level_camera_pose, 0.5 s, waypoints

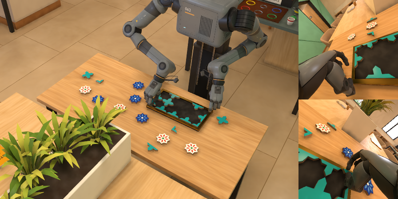R 55 1330 1428, -1 100 0, -69 0 -73, 0, tips 17 35 107, 25 55 109, 6 44 71, -13 40 63. L 376 1310 1381, -3 100 1, 9 -1 100, 24, tips 17 -18 109, 26 -74 109, 6 -44 73, -13 -40 65. Base. Camera 1364, 2 67 74, 100 -3 0
R514833607499600500431500427000t500500500i500500500m500500500r500500500 L594828595497600501509499600024t500500500i500500500m500500500r500500500 B500500500

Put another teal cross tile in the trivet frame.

R513831606499600501431500427000t501504499i500496498m500500495r500501496 L609835583499600499472501596026t500501500i500499500m500500502r500500501
